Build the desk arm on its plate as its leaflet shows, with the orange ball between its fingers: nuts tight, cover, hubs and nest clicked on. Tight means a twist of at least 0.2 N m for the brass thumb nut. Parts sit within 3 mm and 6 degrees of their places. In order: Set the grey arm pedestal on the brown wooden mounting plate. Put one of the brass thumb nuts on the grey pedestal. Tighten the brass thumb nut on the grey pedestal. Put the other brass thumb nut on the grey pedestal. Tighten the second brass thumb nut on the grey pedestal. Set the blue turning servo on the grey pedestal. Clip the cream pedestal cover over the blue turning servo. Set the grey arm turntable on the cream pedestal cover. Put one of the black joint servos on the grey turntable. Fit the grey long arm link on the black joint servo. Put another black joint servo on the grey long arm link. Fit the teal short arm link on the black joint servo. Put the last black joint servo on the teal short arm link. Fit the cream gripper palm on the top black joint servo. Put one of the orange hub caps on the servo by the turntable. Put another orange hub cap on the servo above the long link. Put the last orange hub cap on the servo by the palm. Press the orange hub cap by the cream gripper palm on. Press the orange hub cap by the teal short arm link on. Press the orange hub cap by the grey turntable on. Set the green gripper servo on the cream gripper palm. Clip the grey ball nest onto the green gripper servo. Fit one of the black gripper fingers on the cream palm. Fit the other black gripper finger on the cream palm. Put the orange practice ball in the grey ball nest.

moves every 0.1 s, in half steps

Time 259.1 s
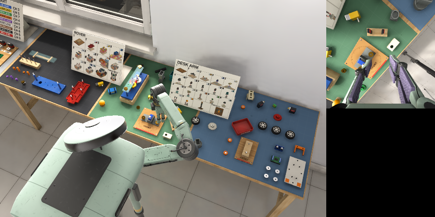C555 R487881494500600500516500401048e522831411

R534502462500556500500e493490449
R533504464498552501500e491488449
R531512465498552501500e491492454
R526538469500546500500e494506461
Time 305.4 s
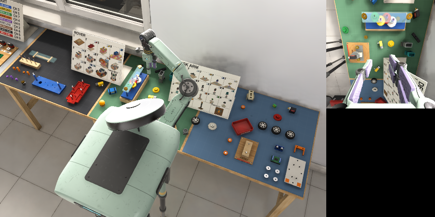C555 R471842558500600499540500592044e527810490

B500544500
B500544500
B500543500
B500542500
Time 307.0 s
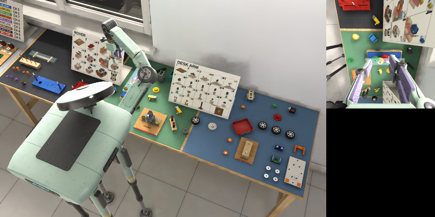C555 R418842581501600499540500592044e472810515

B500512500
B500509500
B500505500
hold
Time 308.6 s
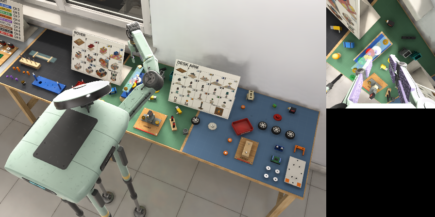C555 R453856591499600499594501535044e480814508

R589532521500556500500
R589532521501556497500
R589534521501556497500
R589538521501556497500
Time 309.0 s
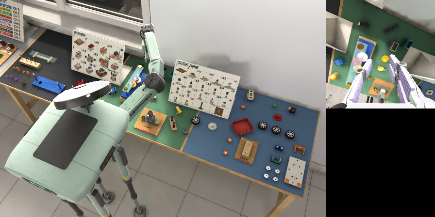C555 R472863596500600499600500492044e482818508

R584544519502552499500
R572560517502546499500
R554576514499534498500
R530584509499520498500
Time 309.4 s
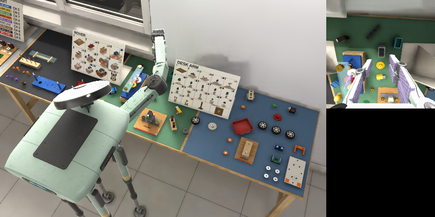C555 R487878599500600499592500462044e484824510

R512584503
R502570499
R497552499
R500530500502500499500
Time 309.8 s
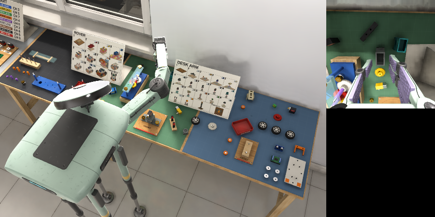C555 R487892599500600499592500461044e487831509

hold
hold
hold
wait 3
R498520501
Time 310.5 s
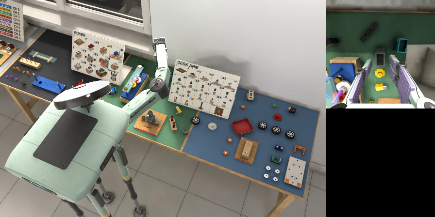C555 R488892599500600500592500460044e487832509

R498540501
R498546501
R500538500
R500522500
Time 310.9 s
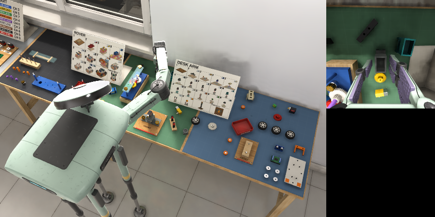C555 R487900599500600500592500460044e488836509

hold
hold
R500498500500500500472
R500500500
hold
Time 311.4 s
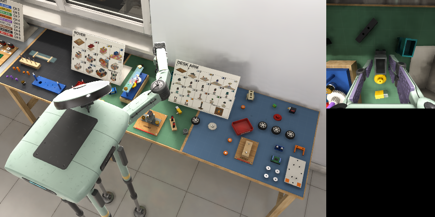C555 R487901599500600500592500460039e488836509

hold
hold
hold
hold
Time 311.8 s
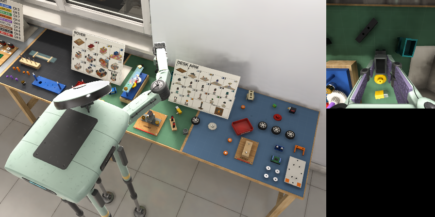C555 R487901599500600500592500460028e488836509

hold
hold
hold
R500472500
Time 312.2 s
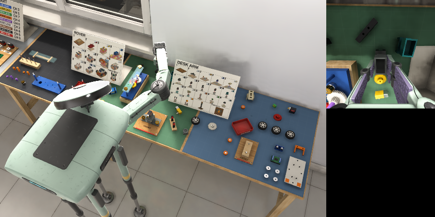C555 R487901599500600500592500460027e488836509

R500442500
R500418500
R500404500
R498398496500496500500
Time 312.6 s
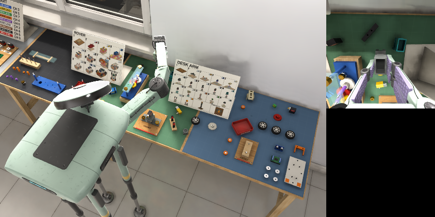C555 R487885599500600500592500460027e486829509

R497400488500488500500
R495420472500470500500
R493444457498454501500
R491472447498446501500
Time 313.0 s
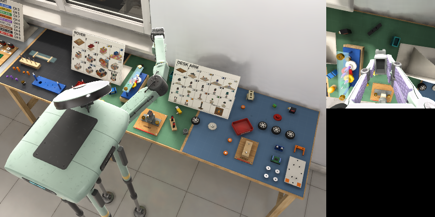C555 R486867594500600500598500480027e486821504

R490490446498442501500
R491498447498444501500
R490498446498442501500
R490498446501442502500
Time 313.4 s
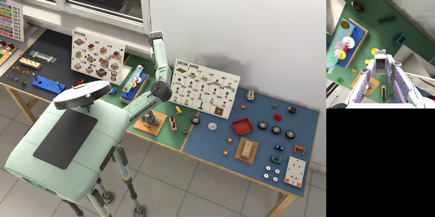C555 R484866582501600500597499524027e491819493

R491498447499444503500
R490498446498442501500
R490498446500442500500
R490498446500444500500
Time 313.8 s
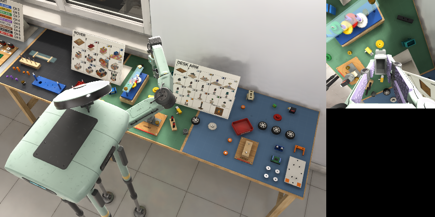C555 R482865570501600501578499563027e496821482

R490498446498444501500
R491498447498442501500
R491496447498442501500
R488496446498444501500
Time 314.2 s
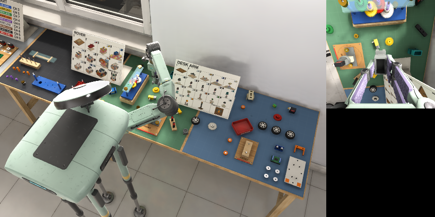C555 R479864558500600501543499590027e499824472

R488498446498444501500
R490498446498442501500
R492496445498442501500e503500451
R491496447500442500500e497488447
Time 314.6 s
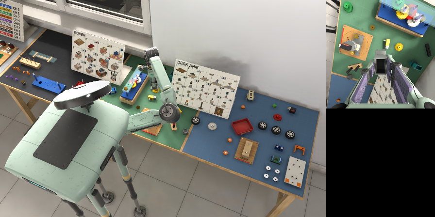C555 R477864546500600500501500600027e501827462

R489496448500444500500e500502454
R491498447498444501500e499502452
R491498447498442501500e495494448
R490496446500442500500e496502450
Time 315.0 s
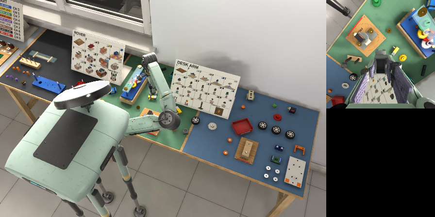C555 R475863535500600501459500591027e501826451

R490496446500442500500e491496447
R490498446498444501500e490498450
R491498447498444501500e487494449
R491502447498444501500e489502448
